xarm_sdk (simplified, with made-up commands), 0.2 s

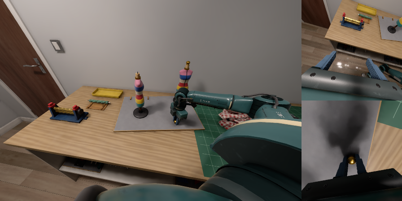R 410 -383 24, 0 -1 -100, -99 15 0, 23. L 442 446 313, 52 -36 -78, -56 -83 1, 92. Base. Head -28 38. Camera 106 -40 525, 70 -37 -61, -47 -89 0
right.set_servo_cartesian([409.9, -383.4, 24.3, -179.9, -0.4, -98.9])
right.set_gripper_position(176)
left.set_servo_cartesian([442.0, 446.3, 313.4, 179.6, -38.9, -33.8])
left.set_gripper_position(712)
base.move(0.0, 0.0, 0.0)
head.move(-27.7, 37.7)

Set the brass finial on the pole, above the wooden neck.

right.set_servo_cartesian([411.7, -382.1, 55.3, -179.9, -0.4, -98.9])
right.set_gripper_position(139)
left.set_servo_cartesian([442.0, 446.0, 313.3, 179.6, -38.9, -33.7])
base.move(0.0, -0.1, 0.0)
